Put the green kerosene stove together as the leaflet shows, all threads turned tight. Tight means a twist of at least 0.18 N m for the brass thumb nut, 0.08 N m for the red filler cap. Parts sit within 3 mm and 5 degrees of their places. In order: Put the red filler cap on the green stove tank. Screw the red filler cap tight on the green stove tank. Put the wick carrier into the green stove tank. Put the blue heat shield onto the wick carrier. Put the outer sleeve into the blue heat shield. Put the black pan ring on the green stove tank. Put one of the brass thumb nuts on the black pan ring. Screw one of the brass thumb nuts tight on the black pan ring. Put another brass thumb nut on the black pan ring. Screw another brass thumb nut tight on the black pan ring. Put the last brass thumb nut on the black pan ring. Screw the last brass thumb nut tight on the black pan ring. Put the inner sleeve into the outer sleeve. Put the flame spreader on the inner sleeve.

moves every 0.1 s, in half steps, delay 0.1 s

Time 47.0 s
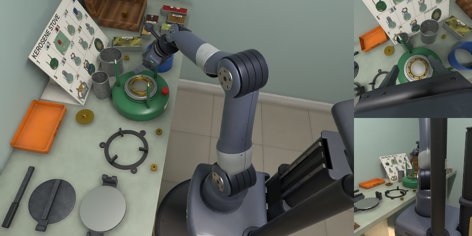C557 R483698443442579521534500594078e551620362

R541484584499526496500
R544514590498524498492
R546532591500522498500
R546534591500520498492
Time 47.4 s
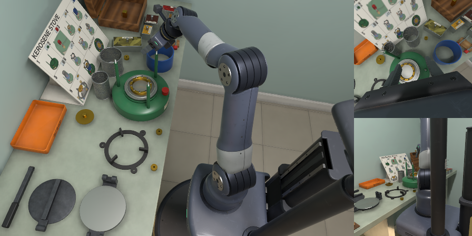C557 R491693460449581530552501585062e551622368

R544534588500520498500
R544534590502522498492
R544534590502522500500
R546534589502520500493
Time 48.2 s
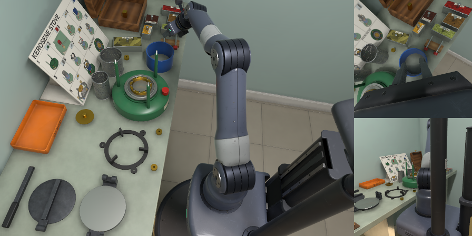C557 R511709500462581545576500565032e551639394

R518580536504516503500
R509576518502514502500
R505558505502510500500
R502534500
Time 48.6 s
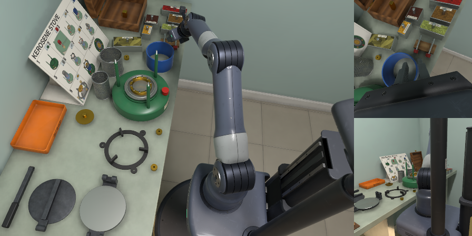C557 R515726509467580551584500555027e551648403

R500514498502502500500
hold
hold
hold
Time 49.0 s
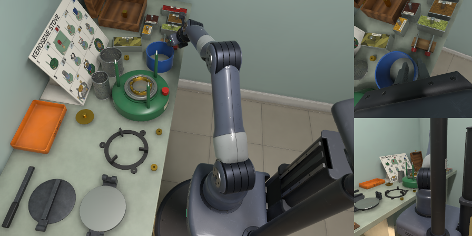C557 R516731510468579552585500553027e550650404

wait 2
R500506498
R500516498500500500493
R500528498
R498530498500500500484
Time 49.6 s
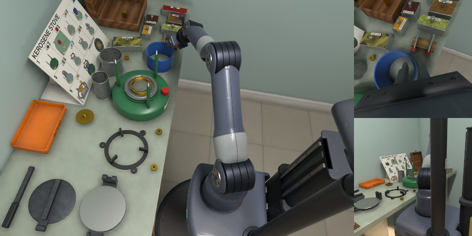C557 R516733510468579552585500553023e550651405

R498528498
R500520498
R502514498500500500495
hold
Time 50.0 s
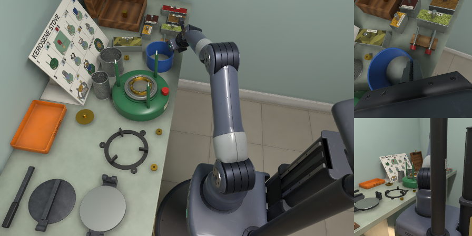C557 R515738510468579553585500553006e550653406

hold
hold
R499498496
R499480496
R498448498
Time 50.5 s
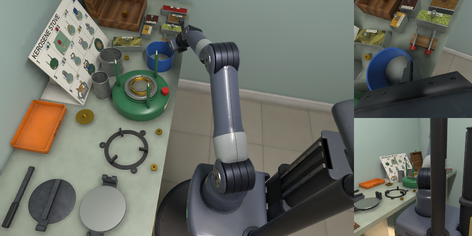C557 R515738510468579553585499553005e550653406

R500416500500498500500
R500400498
R500392498
R500388498502498502500
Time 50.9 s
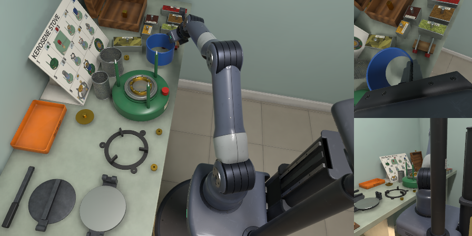C557 R515723509468579552585499553005e550647402

R500392498
R500390498500498502500
R499390496
R499394492500498500500
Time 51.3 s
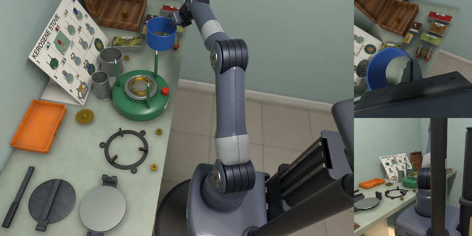C557 R515699509467579552584500555005e552641397

R494396485
R486408461500498502500
R476426435500498502500
R470456414500498500500
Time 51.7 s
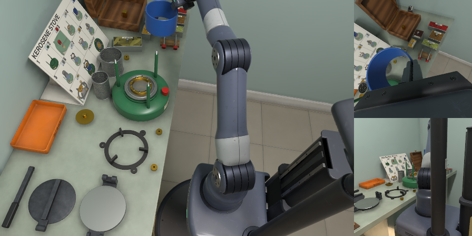C557 R514678505466579551583500556005e552637393

R466480401500498500500
R466496397500496502500
R465500395
R466504399
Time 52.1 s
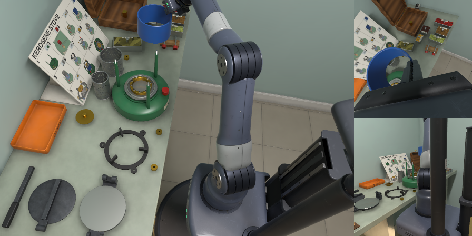C557 R507672485464578551582500557005e552625374

R466506399498498500500
R467518405498496500500
R471532416
R480546438
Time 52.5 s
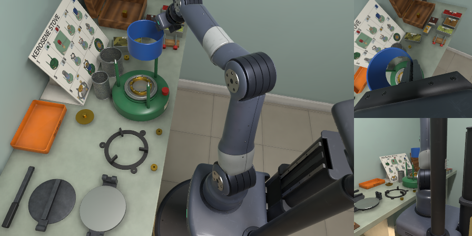C557 R499675463464578550581500558005e554618357

R485554457500498502500
R492562476
R496566487498498502500
R499568494
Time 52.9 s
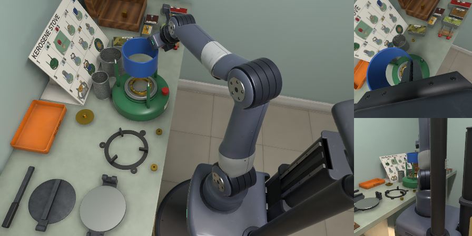C557 R496686453463578550581500559005e555617353

R500568498500498500500
R500566498
R500566498
R500550498
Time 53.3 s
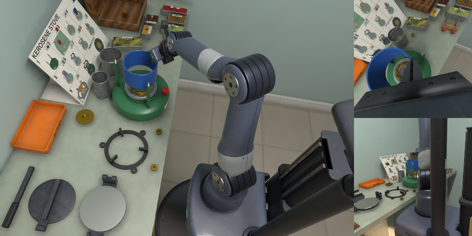C557 R495702453462578549580501560005e552618357

R500532498
R500514498
R500504500
R500498500500498502500
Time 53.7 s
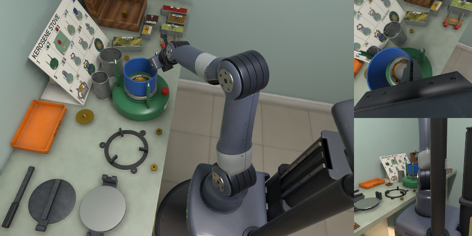C557 R495710453462578549580501560005e550619361

hold
hold
R503506496500504498500
R503514496503506496500
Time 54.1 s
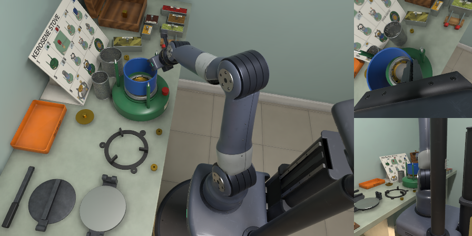C557 R495710453461578549579501561005e550620361

R503518496503504496500
R503518496
R501518496
R500516498
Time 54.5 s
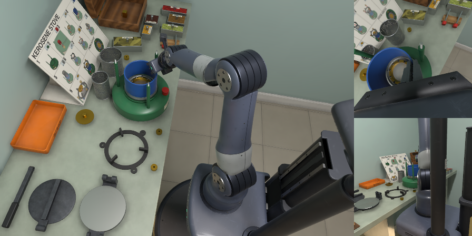C557 R496714452465578551581498559005e549620362

hold
hold
hold
R500500500500500500515
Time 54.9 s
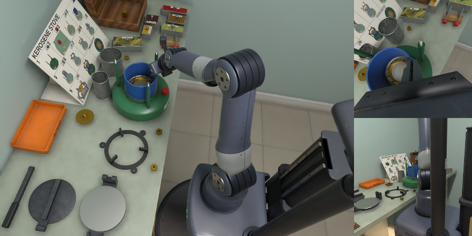C557 R496716452465578551581498559005e549620363

hold
hold
hold
hold
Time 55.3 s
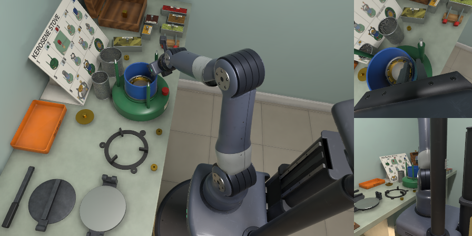C557 R496716452465578551581498559020e549621363

hold
R500488498
R500472498
R500446498
R498424502500500500505
R491410507
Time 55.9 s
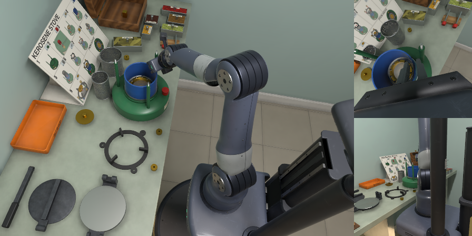C557 R496710452465578551581499559020e550619360

R477412514500496500516
R450446530500492500500
R427490547500490502523
R420526554500488502500
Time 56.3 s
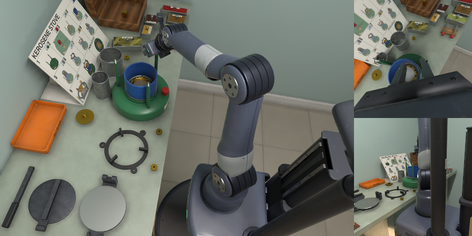C557 R490693455463578550579498561041e551618358

R421544550502486502522
R423550550504486503500
R423550550501488504521
R423552548501488504500
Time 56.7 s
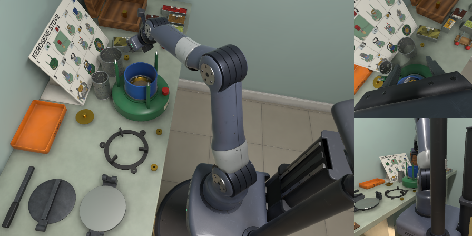C557 R473701467458578546573499568072e540627373

R425552548504488503522
R425550550504488503500
R427550547501488504514
R441556537501490504500
